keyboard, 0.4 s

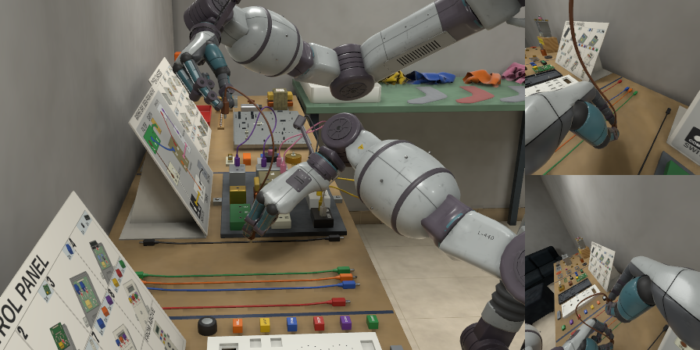R -81 258 1149, 49 71 -51, -72 0 -69, 0, tips 22 45 153, 24 73 156, 9 55 82. L -16 507 1105, -47 83 28, 50 -1 86, 0, tips 21 -45 152, 25 -72 155, 9 -54 80. Base. Camera 582, 0 34 94, 100 0 0

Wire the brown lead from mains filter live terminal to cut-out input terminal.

R> d6 f65 w34 q6 l1 L> d18 r64 w48 e11 l1
